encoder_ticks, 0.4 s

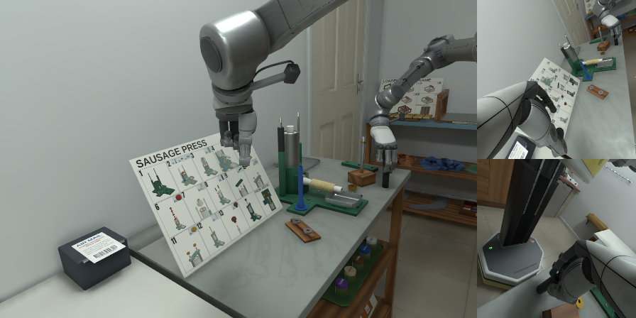R joints 66 75 -90 133 107 -45 -66, 384 -214 814, 0 0 -100, -50 86 0, 14, tips 16 35 134, 26 65 135, 7 65 136, -11 43 69. L joints 74 115 -80 124 122 -42 -31, 471 466 1023, 0 0 -100, -71 70 0, 20, tips 16 -25 122, 17 -76 123, 7 -47 80, -11 -43 71. Torso joints 692. Base. Camera 108 899 1202, 63 -72 -30, -77 -64 -7
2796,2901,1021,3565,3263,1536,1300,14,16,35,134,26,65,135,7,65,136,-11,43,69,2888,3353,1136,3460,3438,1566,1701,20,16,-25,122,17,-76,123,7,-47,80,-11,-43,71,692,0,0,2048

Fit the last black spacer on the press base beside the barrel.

2847,2927,1036,3588,3317,1516,1313,0,17,47,131,25,60,133,6,56,133,-11,43,64,2891,3355,1138,3459,3440,1561,1702,19,16,-25,122,17,-76,123,7,-47,80,-11,-43,71,690,0,0,2048
